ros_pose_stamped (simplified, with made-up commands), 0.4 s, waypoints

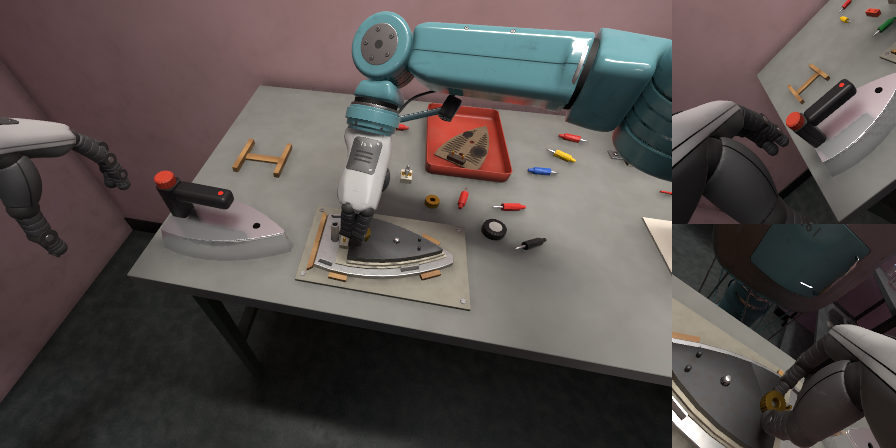R 488 -74 848, 0 -1 -100, -89 46 -1, 7, tips 14 31 124, 16 63 125, 7 43 71. L 480 244 938, 0 0 -100, -96 29 0, 84, tips 15 3 124, 24 -96 125, 7 -97 125. Base. Camera 214 -8 1202, 63 -7 -77, -10 -99 0
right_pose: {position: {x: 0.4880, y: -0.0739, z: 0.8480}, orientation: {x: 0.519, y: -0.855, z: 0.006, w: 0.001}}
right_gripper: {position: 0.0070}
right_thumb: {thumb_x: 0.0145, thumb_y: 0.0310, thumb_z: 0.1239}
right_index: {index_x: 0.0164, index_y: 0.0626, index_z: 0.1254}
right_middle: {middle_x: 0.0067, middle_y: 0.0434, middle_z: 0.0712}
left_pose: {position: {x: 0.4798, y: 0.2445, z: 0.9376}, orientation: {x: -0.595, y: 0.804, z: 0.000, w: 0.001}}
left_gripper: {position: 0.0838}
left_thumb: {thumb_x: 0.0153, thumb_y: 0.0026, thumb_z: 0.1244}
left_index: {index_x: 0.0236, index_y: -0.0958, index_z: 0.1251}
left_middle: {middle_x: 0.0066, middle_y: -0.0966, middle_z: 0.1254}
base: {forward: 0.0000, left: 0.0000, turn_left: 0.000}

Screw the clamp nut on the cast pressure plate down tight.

right_pose: {position: {x: 0.4884, y: -0.0748, z: 0.8481}, orientation: {x: 0.099, y: -0.995, z: 0.005, w: 0.003}}
right_gripper: {position: 0.0000}
right_thumb: {thumb_x: 0.0168, thumb_y: 0.0457, thumb_z: 0.1194}
right_index: {index_x: 0.0183, index_y: 0.0473, index_z: 0.1204}
right_middle: {middle_x: 0.0068, middle_y: 0.0435, middle_z: 0.0672}
left_pose: {position: {x: 0.4797, y: 0.2445, z: 0.9378}, orientation: {x: -0.595, y: 0.804, z: 0.000, w: 0.001}}
left_gripper: {position: 0.0839}
left_thumb: {thumb_x: 0.0152, thumb_y: 0.0033, thumb_z: 0.1245}
left_index: {index_x: 0.0237, index_y: -0.0959, index_z: 0.1251}
left_middle: {middle_x: 0.0065, middle_y: -0.0968, middle_z: 0.1251}
base: {forward: -0.0001, left: -0.0001, turn_left: 0.000}
